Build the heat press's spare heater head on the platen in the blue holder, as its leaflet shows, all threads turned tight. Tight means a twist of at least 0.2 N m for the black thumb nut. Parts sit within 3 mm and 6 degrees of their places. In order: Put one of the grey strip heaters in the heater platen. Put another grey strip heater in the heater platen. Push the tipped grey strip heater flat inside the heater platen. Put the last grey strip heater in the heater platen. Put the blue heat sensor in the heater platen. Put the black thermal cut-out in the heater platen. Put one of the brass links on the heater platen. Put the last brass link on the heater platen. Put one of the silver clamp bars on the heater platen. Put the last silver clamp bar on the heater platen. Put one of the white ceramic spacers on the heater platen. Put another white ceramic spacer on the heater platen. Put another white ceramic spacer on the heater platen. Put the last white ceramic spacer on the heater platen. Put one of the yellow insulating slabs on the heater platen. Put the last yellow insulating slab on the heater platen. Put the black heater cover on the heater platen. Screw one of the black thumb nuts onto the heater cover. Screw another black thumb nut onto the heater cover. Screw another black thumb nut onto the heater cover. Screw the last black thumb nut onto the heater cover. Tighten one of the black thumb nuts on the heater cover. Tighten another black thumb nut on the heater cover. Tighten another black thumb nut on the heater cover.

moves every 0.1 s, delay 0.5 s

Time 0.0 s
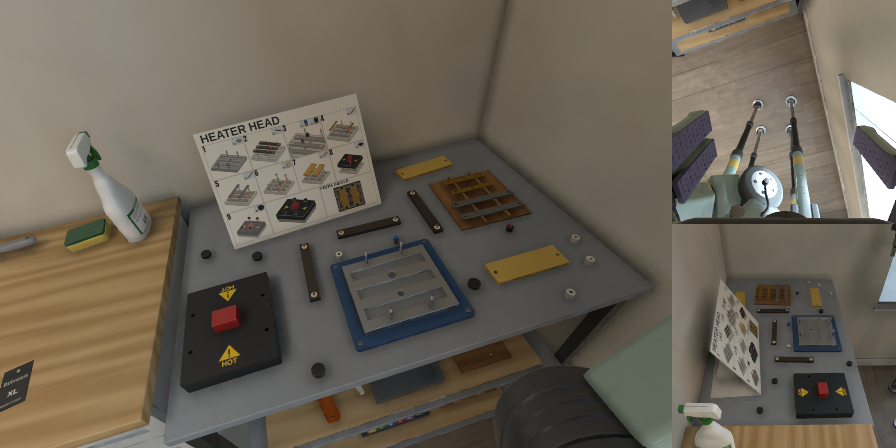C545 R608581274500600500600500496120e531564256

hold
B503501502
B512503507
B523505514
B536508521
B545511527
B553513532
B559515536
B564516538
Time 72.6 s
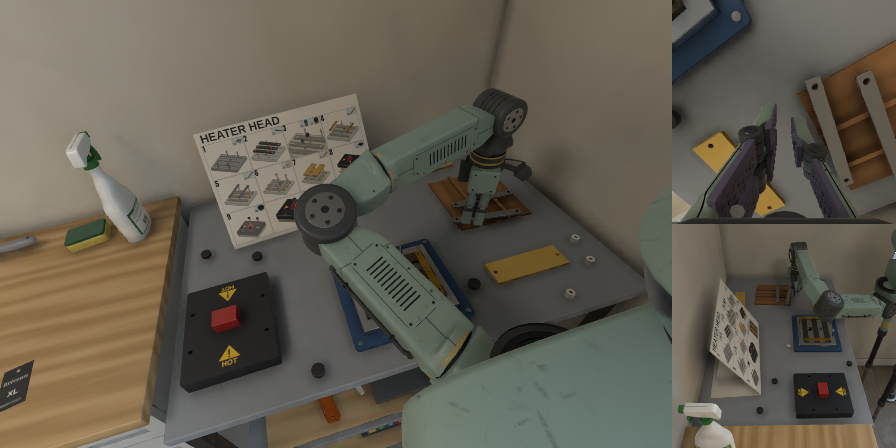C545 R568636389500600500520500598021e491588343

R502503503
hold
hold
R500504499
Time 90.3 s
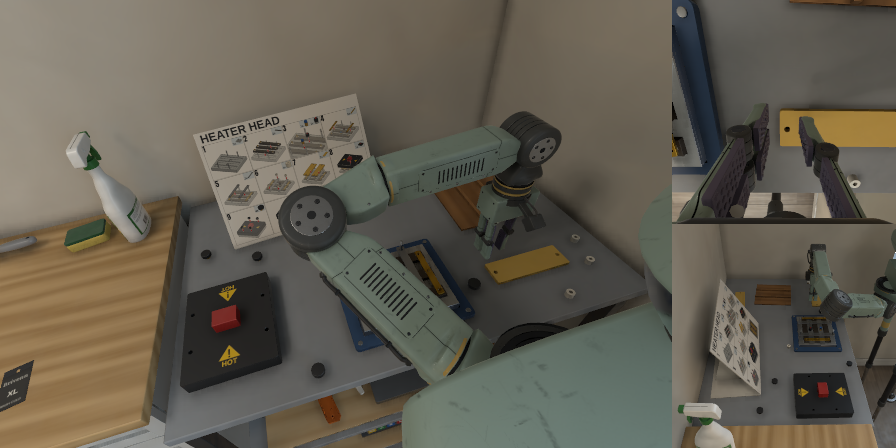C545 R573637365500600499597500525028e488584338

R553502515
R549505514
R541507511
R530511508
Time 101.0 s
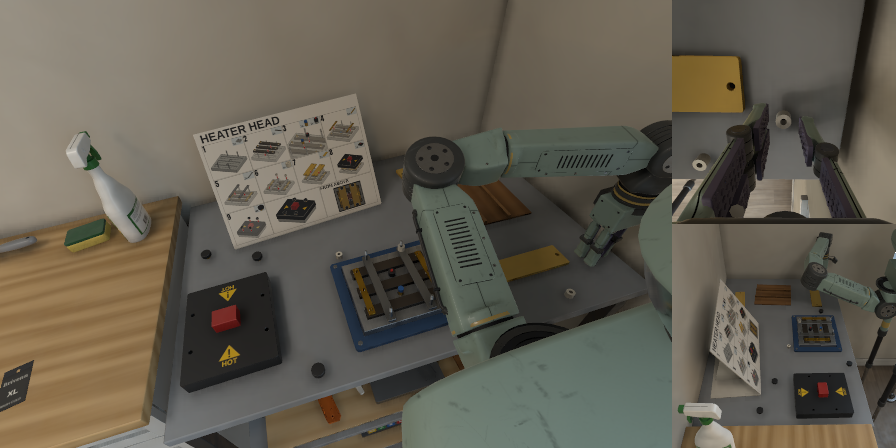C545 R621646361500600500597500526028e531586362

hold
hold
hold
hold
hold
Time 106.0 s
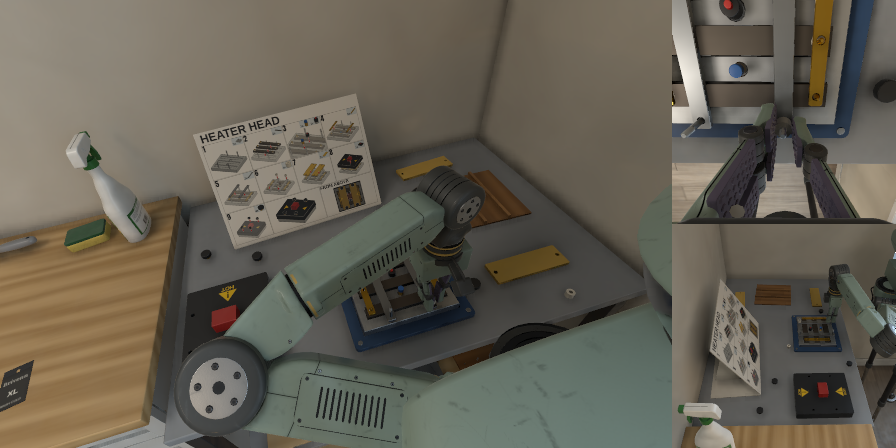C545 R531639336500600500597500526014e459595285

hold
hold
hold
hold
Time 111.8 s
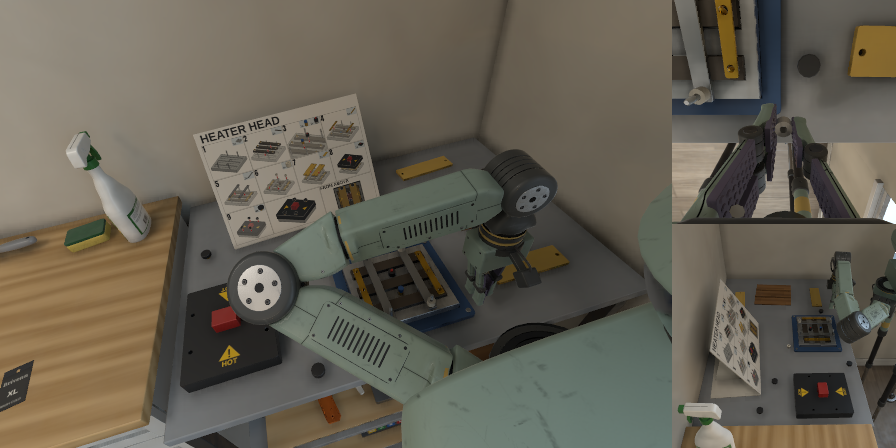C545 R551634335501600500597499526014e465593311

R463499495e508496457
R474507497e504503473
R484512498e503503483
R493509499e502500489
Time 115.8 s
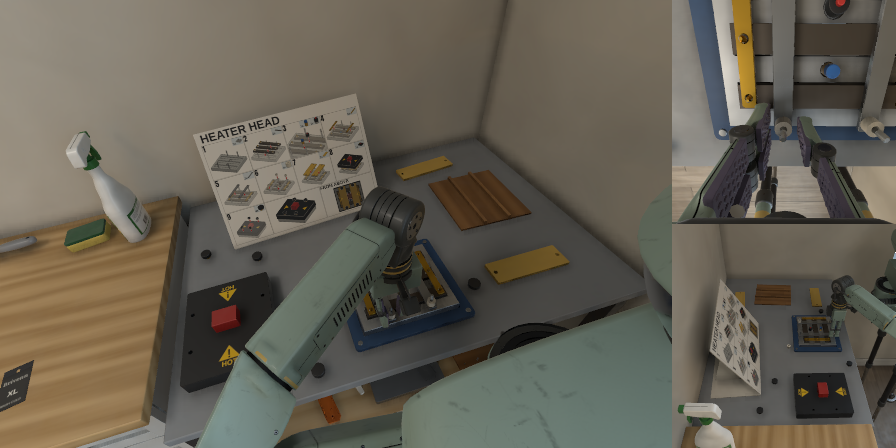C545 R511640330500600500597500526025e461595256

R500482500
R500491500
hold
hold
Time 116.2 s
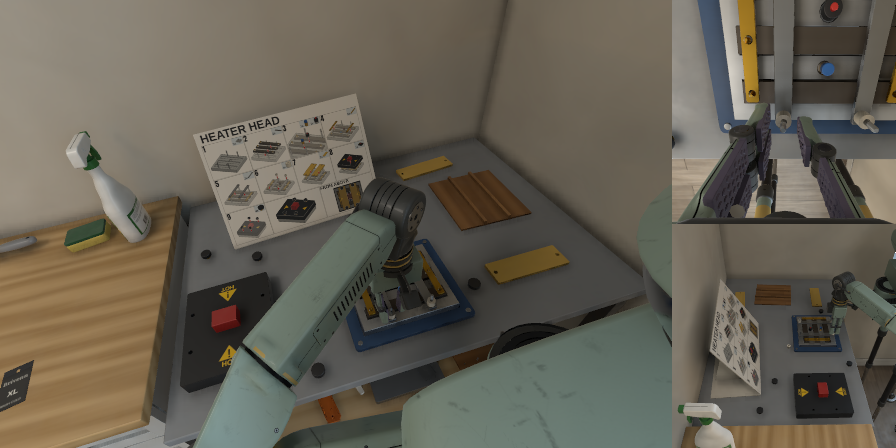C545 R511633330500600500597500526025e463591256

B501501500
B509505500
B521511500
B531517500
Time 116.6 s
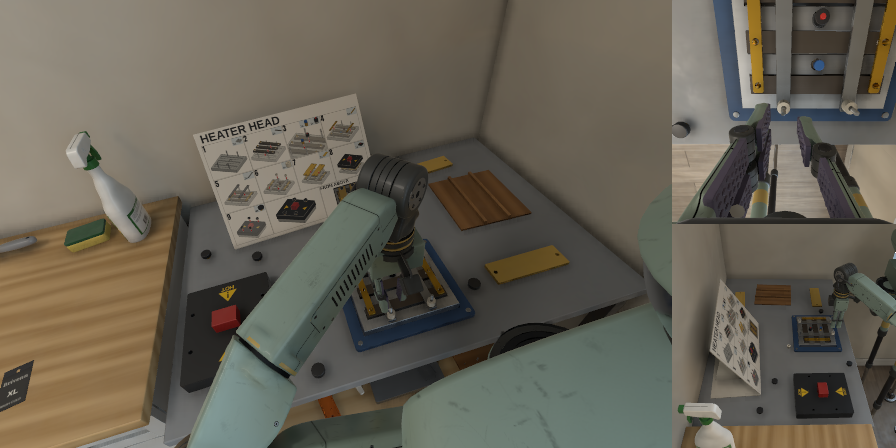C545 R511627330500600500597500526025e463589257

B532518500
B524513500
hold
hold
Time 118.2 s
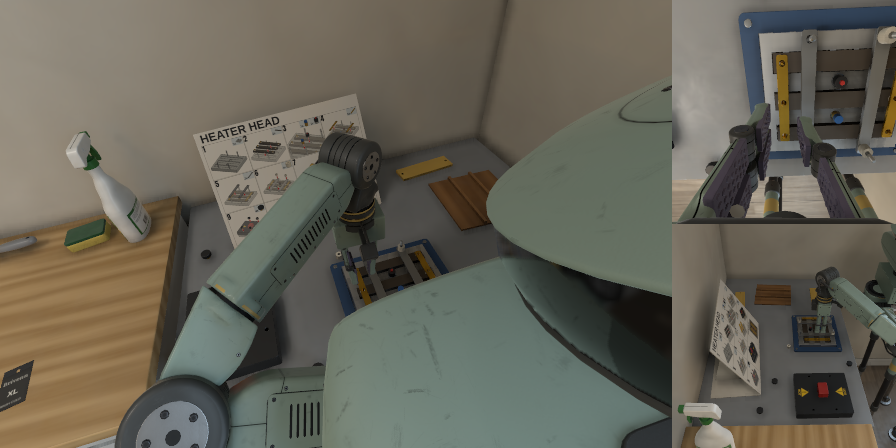C545 R497628350501600500598499518028e451590276

R487518527501507501500
R492516518501505501500
R496510509
hold
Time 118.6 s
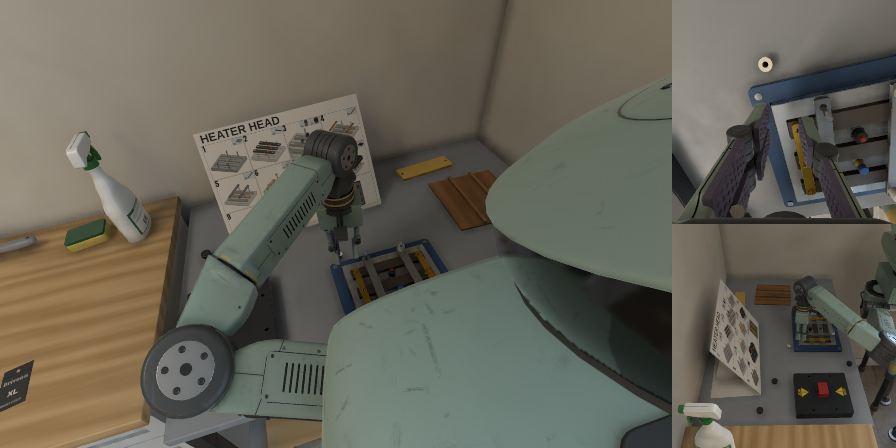C545 R489637369501600499600499499028e448596291

hold
hold
R500506500
R500512499501501500500
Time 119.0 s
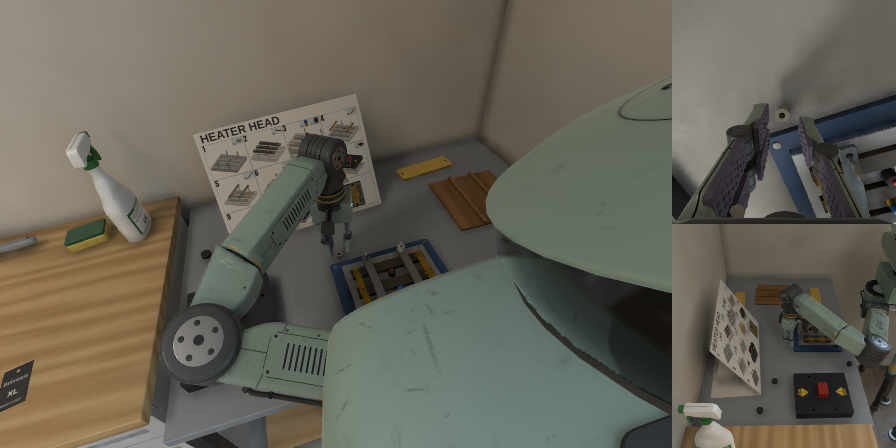C545 R485643377500600499600500491028e447600297

R500514499
R500512500
R500507500
R500503500
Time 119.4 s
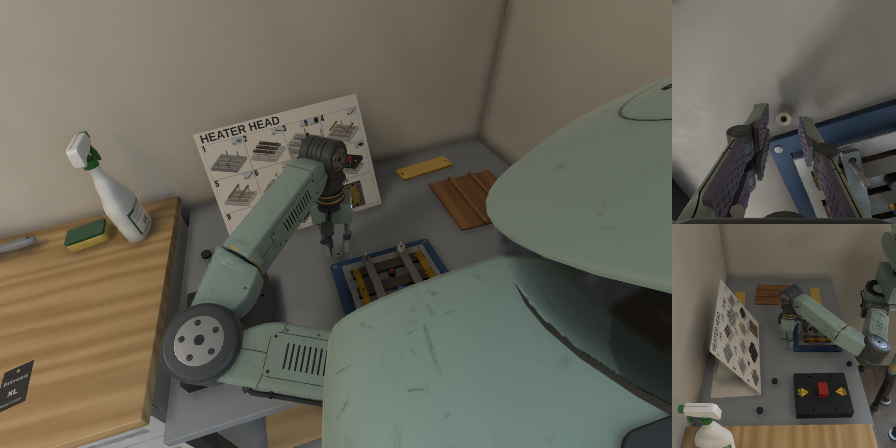C545 R485644377500600500600500491028e447600297

hold
R500500500500500500481
hold
hold
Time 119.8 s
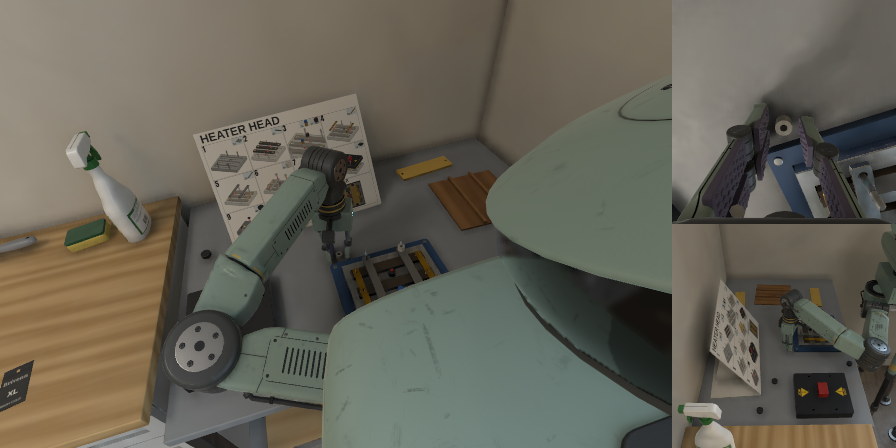C545 R485649377500600500600500491028e447603296

hold
hold
hold
hold
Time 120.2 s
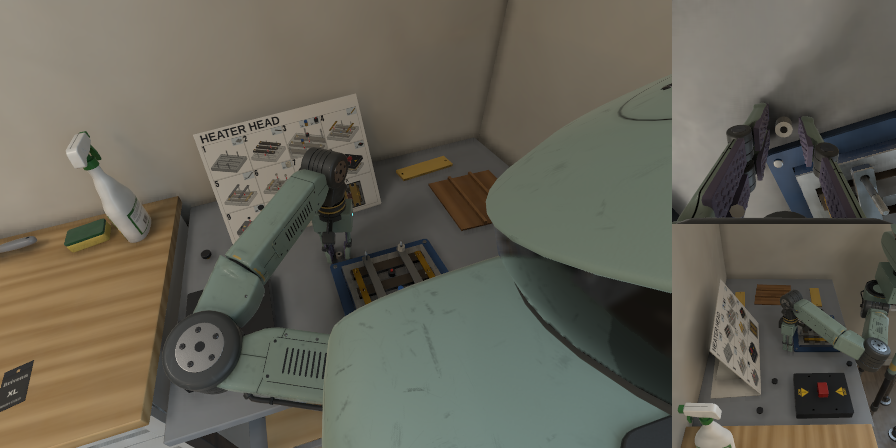C545 R485649377500600500600500491025e447603296

hold
R502486499
R505471497
R514461492
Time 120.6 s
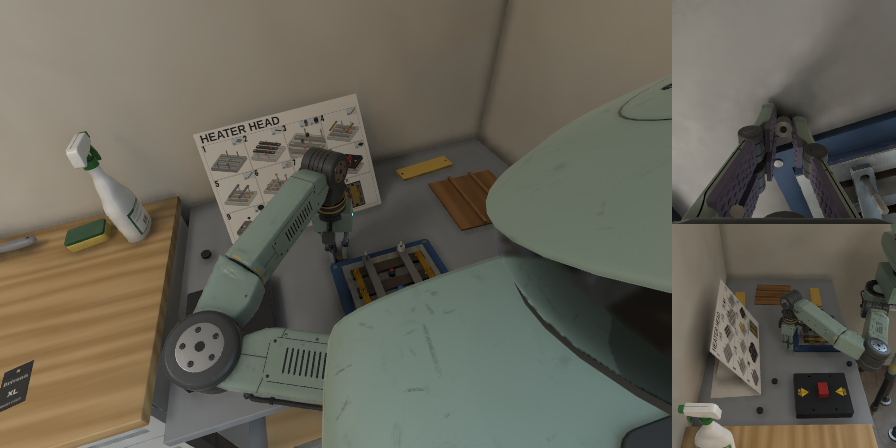C545 R485649377500600500600500491014e447603296

R524462486
R531467482
R532477480e506480498
R525494485
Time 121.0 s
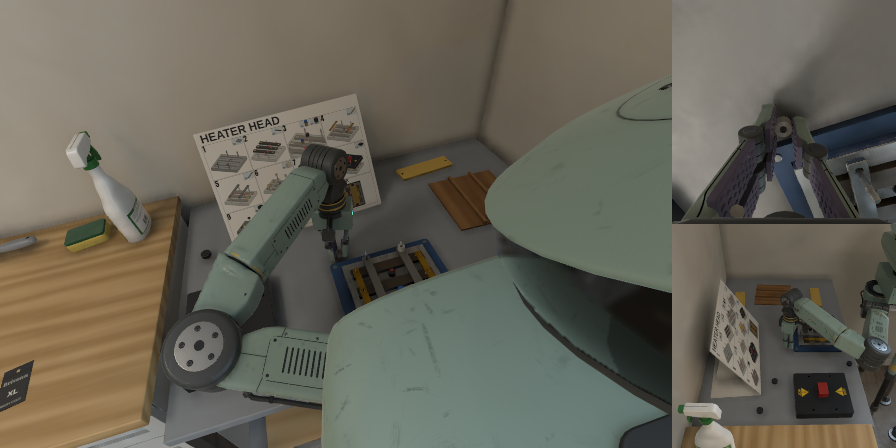C545 R486643376500600501600500491014e447600296

R516506490
R507508496
R502504498
hold
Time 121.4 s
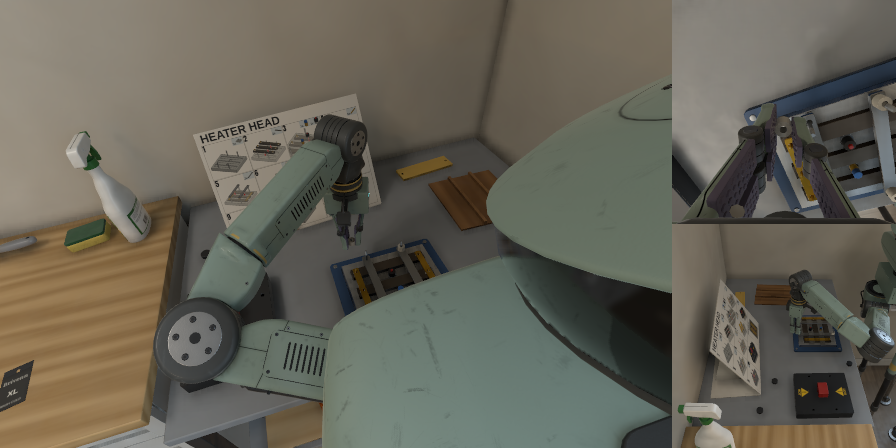C545 R497630369499600501600501491014e449591296

R500500500
hold
R500502500
R500504500
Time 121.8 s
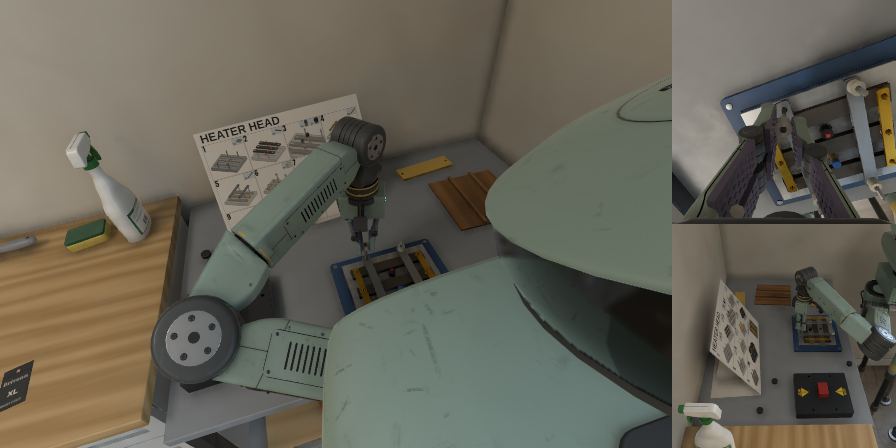C545 R501631367500600501600500491014e450591295

R500506500
R500506500
R500505500
R500505500
R500505500
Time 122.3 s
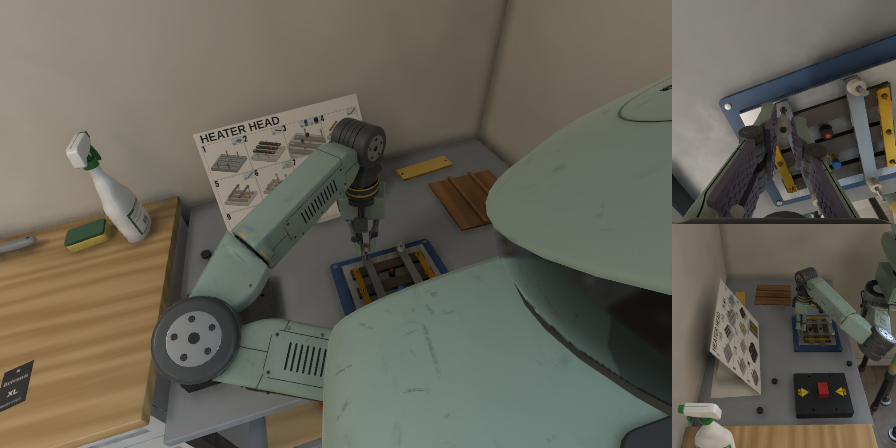C545 R501632366500600500600500491014e449591295

R500505500
R500505500
R500505500
R500505500
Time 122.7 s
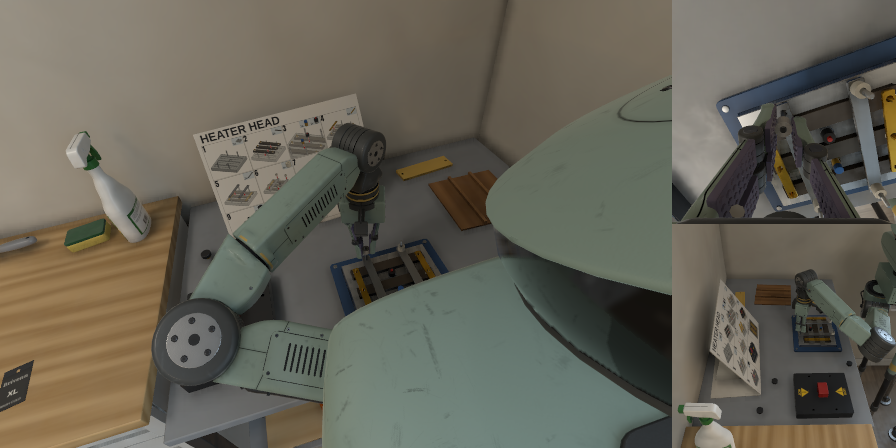C545 R501635366500600500600500491014e449593295

R500505500
R500505500
R500505500
R500505500
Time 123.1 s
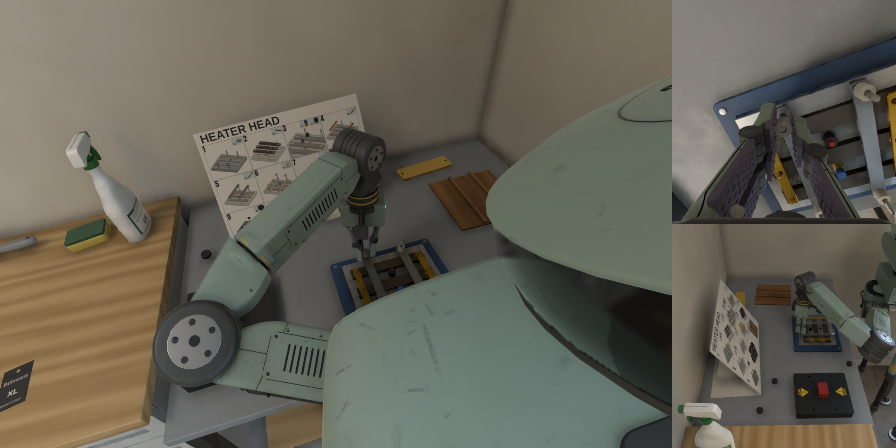C545 R501637366500600500600500491014e449594295

R500505500
R500503500
R500502500500500500511
hold
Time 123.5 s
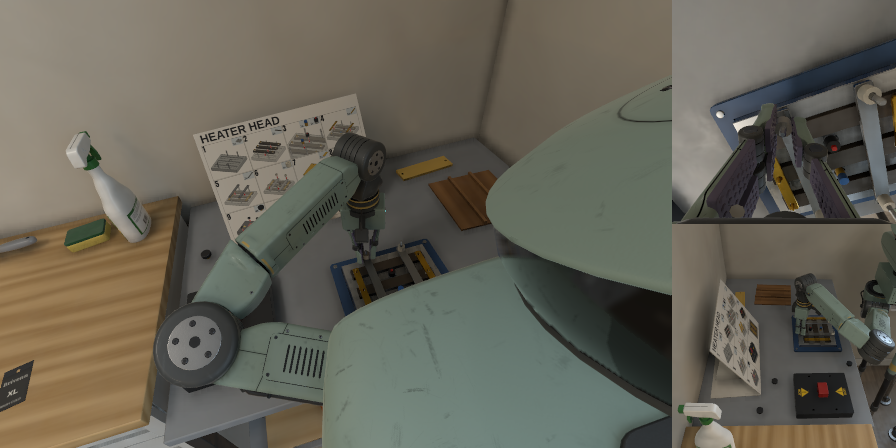C545 R501639366500600500600500491014e448595295

hold
hold
hold
hold
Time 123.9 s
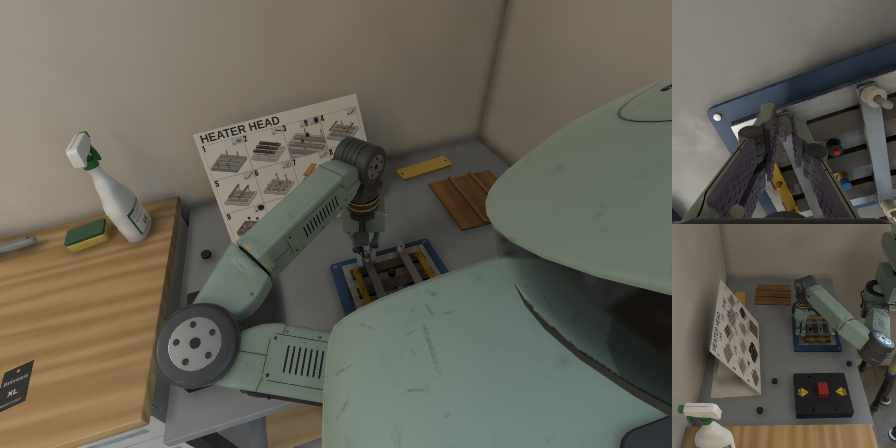C545 R501641366500600500600500491014e448596295

R500488500
R502476500
R511468500500504500500
R522469499499509500540e507481516
R536484499499515500540e507485524
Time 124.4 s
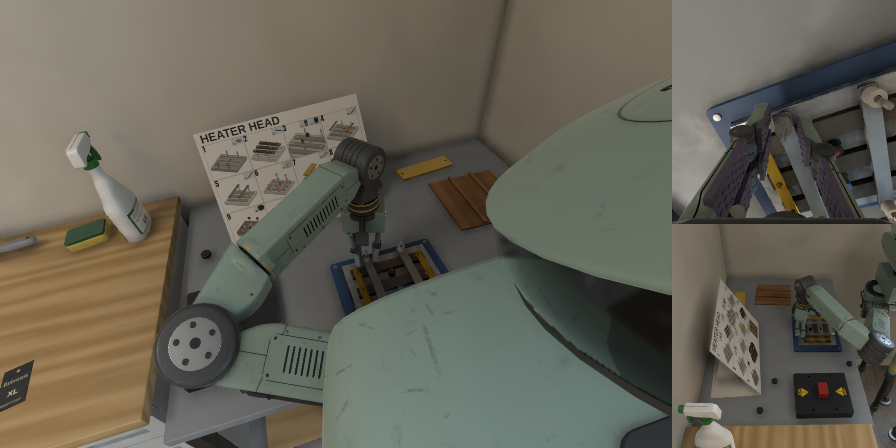C545 R501641366500600500600500491025e448596295

R547500499500519500540e507492533
R554508498500521500536e509495540
R553509498500521499500e512496542
R555510498500522499500e516495546
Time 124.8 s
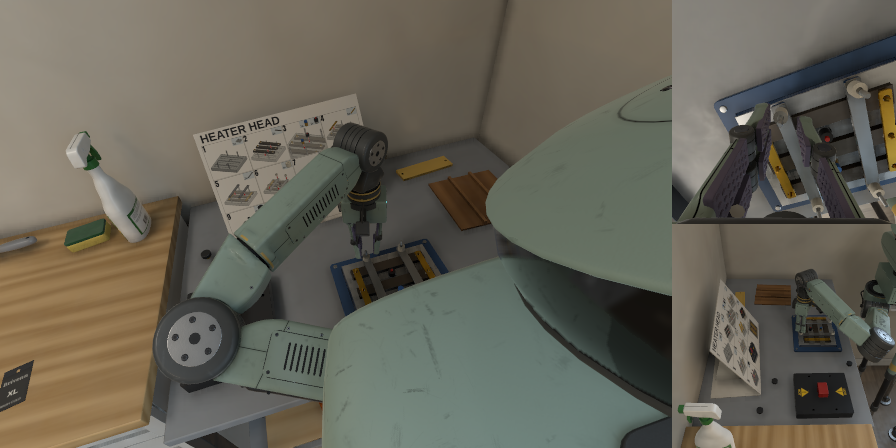C545 R503632366500600501599500488025e449592297

R553510498500522499500e519495546
R554510498500522499500
R553509498500522499500
R553509498500521500500e532510557
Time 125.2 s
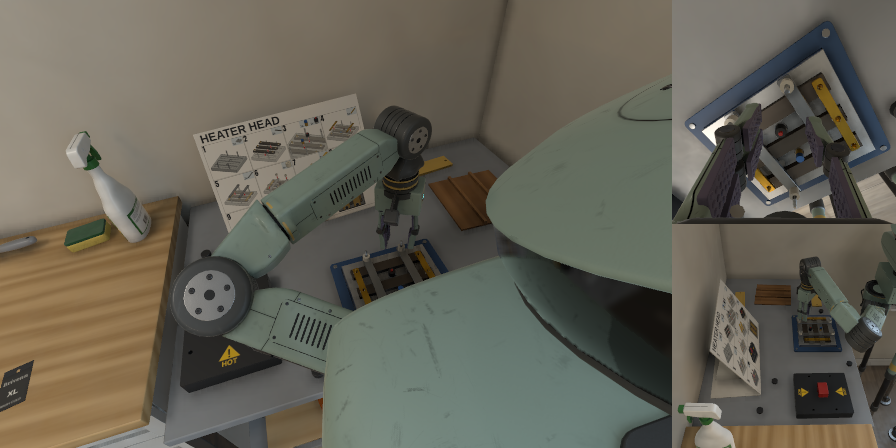C545 R525630365499600500592501460050e455586315

R554509498500521499500e538514557
R553509499500521499500
R552509498500521499500
R550509498500520499500
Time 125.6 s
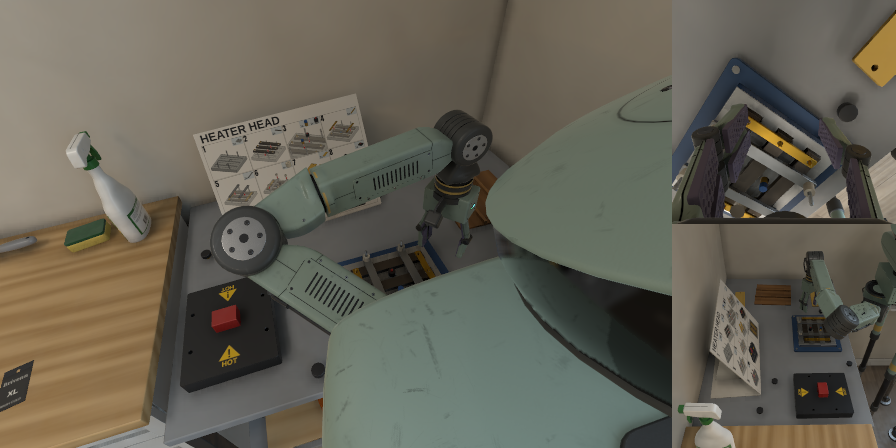C545 R547634364500600500574500433066e465584335

R544510499500518499500
R534511499500514499500
R521511499500509500500
R511507500
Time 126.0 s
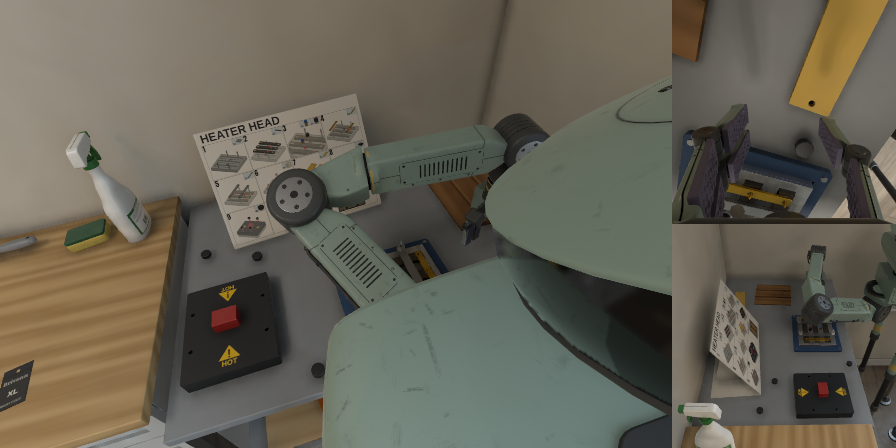C545 R570638363500600500549500413066e484587357

R504502500501501499500
hold
hold
R499507501
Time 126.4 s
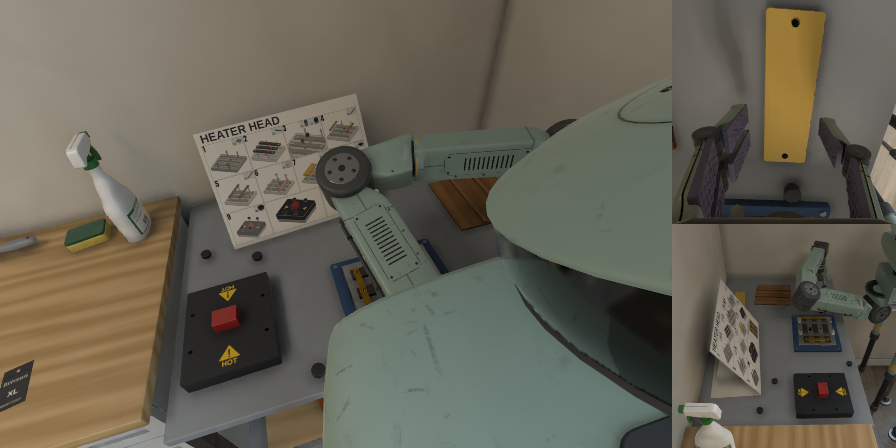C545 R587642362500600499527499404066e498589366

R499513501
R500514500
R500512500
R500508500e500500500
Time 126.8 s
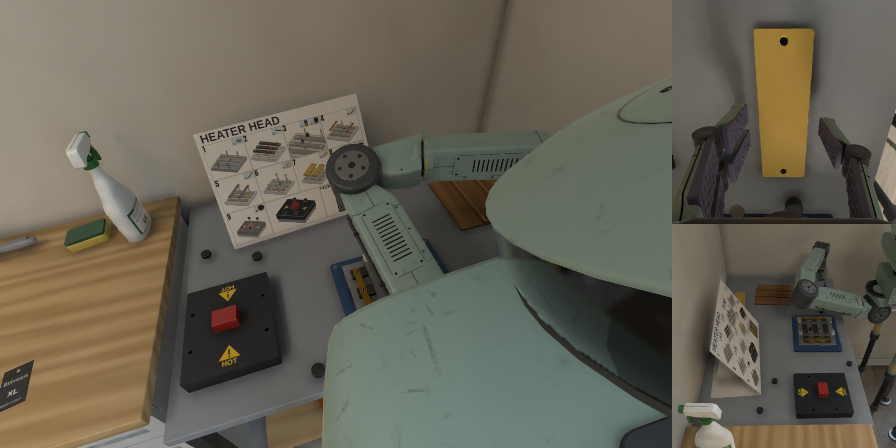C545 R589643361500600500525500403066e499589367

hold
hold
R500500500
R500500500500500500480
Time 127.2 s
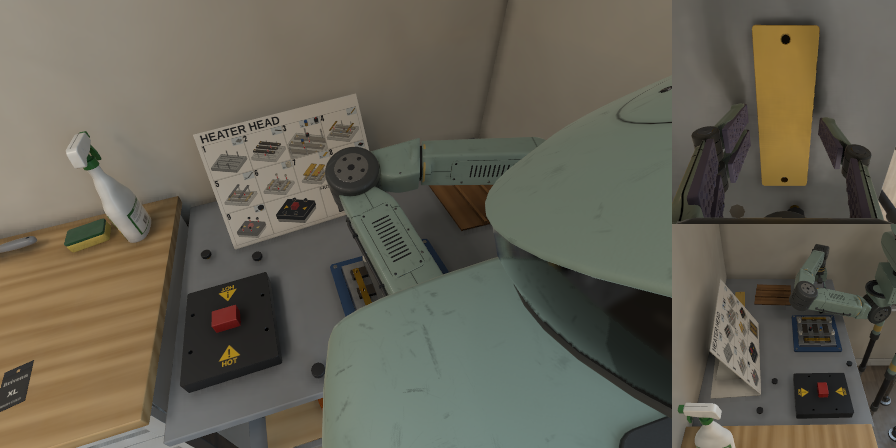C545 R589647362500600500525500403066e499591367

hold
hold
hold
hold
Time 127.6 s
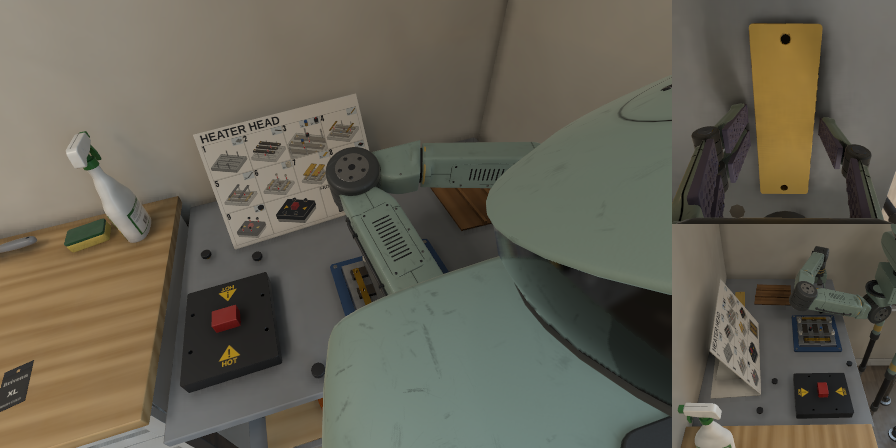C545 R589650362500600500525500403066e499591367

hold
hold
hold
hold
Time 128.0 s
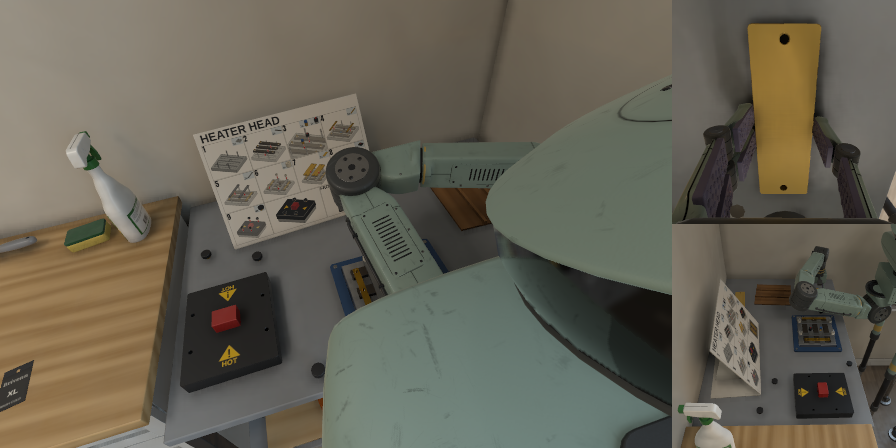C545 R589650362500600500525500403054e499591367

hold
R491492499500494500500
R482484497500487500500
R472482495500480500500
R466483495499475500500
R463486495499473500500
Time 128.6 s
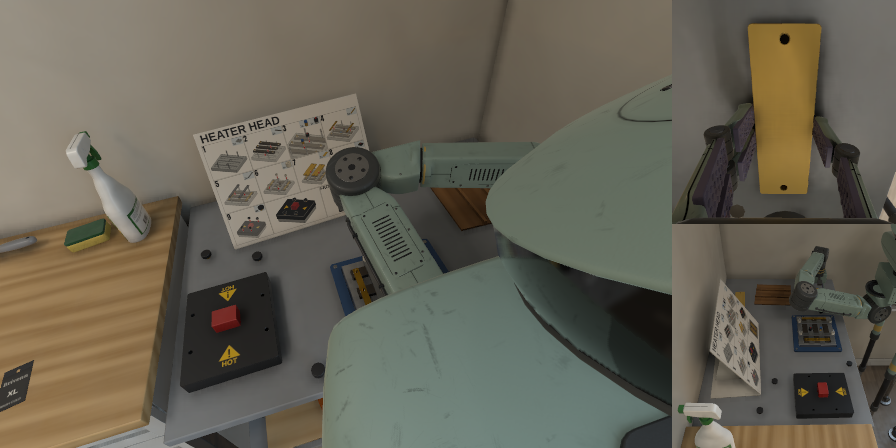C545 R589649362500600500525500403053e499591367

R462487495500473500500
R463488495500473501500
R462488494499472501500e470489461
R462488495499472501500e471490458
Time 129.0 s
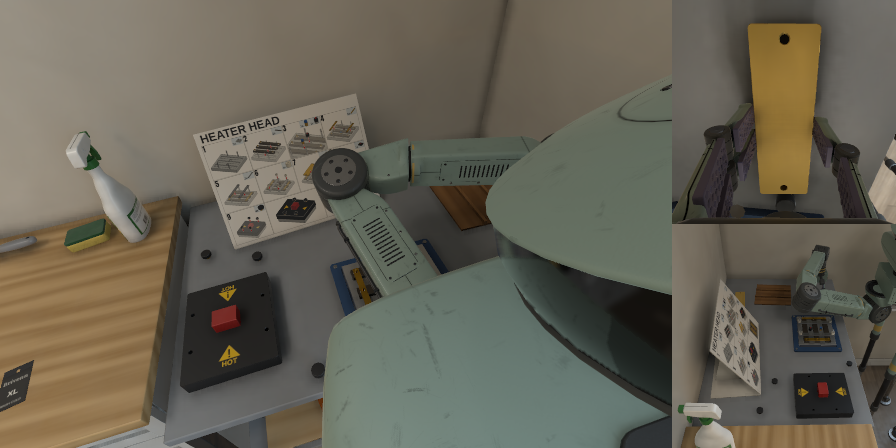C545 R582644361500600501542500409053e491588362

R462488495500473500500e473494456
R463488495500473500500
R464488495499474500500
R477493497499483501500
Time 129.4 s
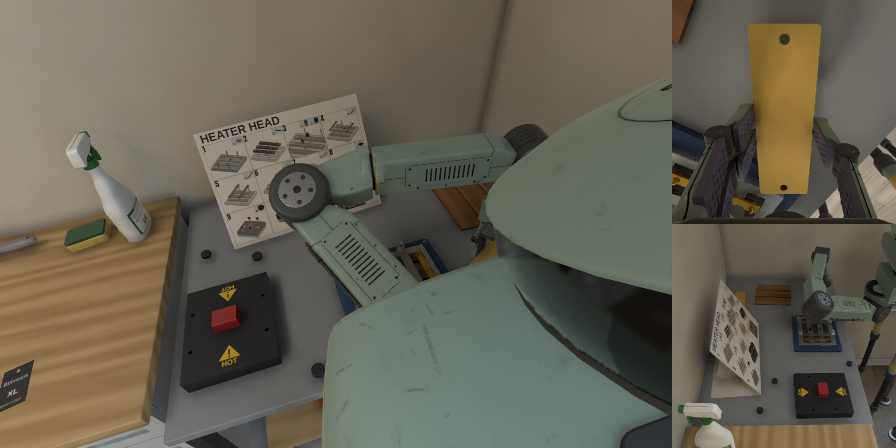C545 R566639359501600501574500433053e476584348

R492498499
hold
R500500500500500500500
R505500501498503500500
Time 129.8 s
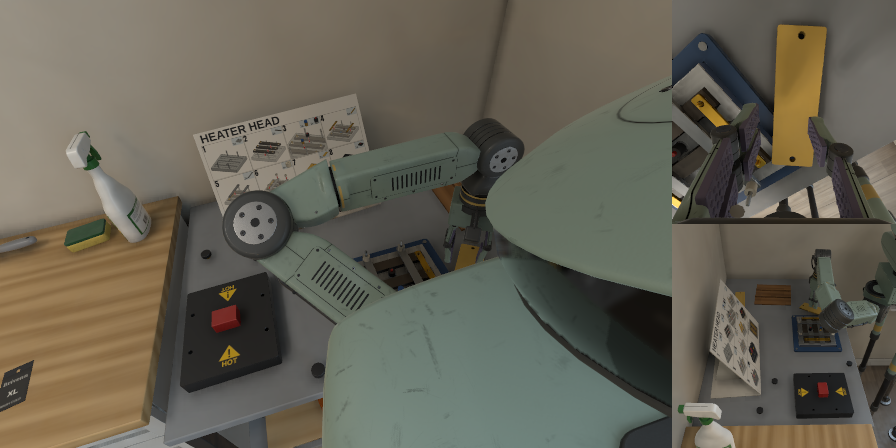C545 R548633357501600501596499473046e461582325

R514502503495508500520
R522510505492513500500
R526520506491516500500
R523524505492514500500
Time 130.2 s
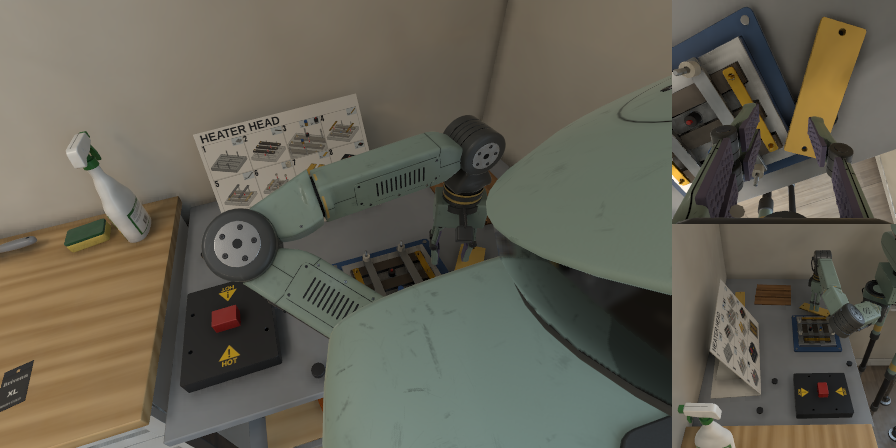C545 R544632356500600500598500483046e460581323

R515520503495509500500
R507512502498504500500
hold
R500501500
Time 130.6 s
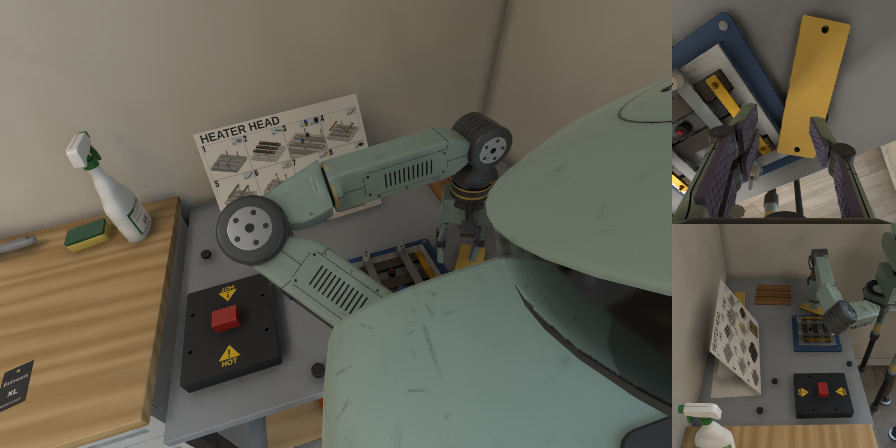C545 R550634357499600491595498469055e467583336

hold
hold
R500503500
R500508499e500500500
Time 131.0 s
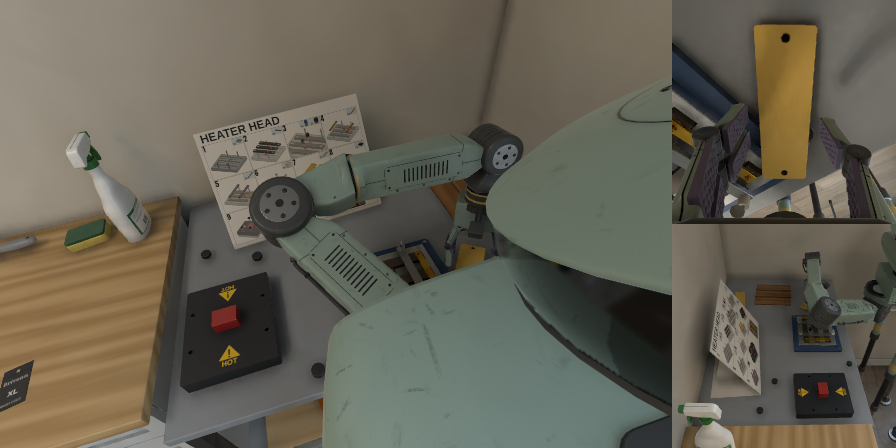C545 R556642359497599485591496459066e471585343

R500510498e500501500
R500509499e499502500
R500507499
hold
